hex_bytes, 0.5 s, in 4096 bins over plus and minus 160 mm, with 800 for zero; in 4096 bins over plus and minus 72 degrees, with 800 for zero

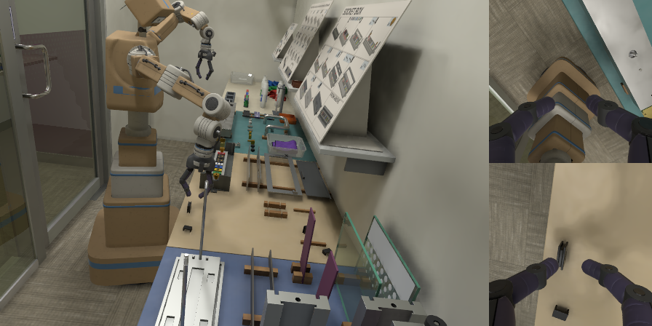R -98 562 978, -11 99 2, 99 10 12, 24, tips 0 -21 146, 0 20 147. L -193 345 1934, 0 100 0, 85 0 -52, 32, tips 0 24 146, 0 -24 147. Base. Camera 627, 5 40 91, 99 -12 0

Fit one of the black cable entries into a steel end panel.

7AB78084581F7F3890CF4800800800800800800802800801800800800BEC800800800800800800800800800
